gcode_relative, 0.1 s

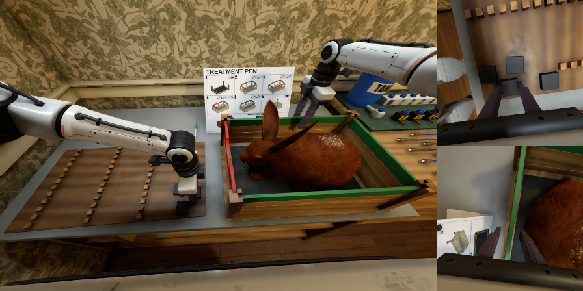R 608 -372 937, 0 -1 -100, -100 1 0, 51. L 366 71 825, 0 0 -100, 100 2 0, 43. Base. Head -3 50. Camera 147 -4 1343, 64 -3 -77, -5 -100 0

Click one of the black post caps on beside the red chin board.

T1 G91 G1 X0.1 Y-0.7 Z16.8
T2 G91 G1 X0.0 Y0.0 Z20.0 A0.0 B0.0 C0.0 S33.4
